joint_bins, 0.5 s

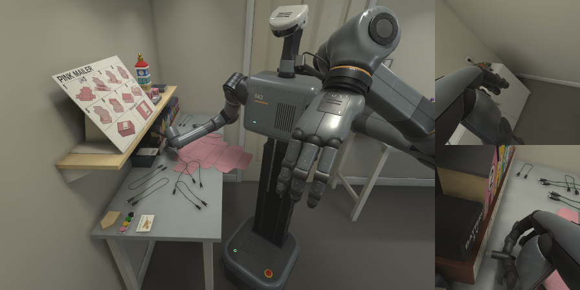R joints -36 27 20 101 -2 -88 146, 153 -667 23, 21 -35 -91, -90 -42 -5, 0, tips 17 33 107, 25 55 109, 6 45 64, -14 43 57. L joints 62 72 -22 117 74 -101 50, 557 240 523, 0 0 -100, -100 0 0, 96, tips 17 13 122, 29 -106 123, 6 -107 125, -18 -107 121. Torso joints 735. Base. Camera 872 301 743, -68 -53 -51, -61 79 0

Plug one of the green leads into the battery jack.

133 133 128 121 131 129 128 0 128 129 128 128 128 128 128 128 128 128 128 128 129 127 127 127 128 128 128 255 128 128 128 128 128 128 128 128 128 128 128 128 128 128 128 128
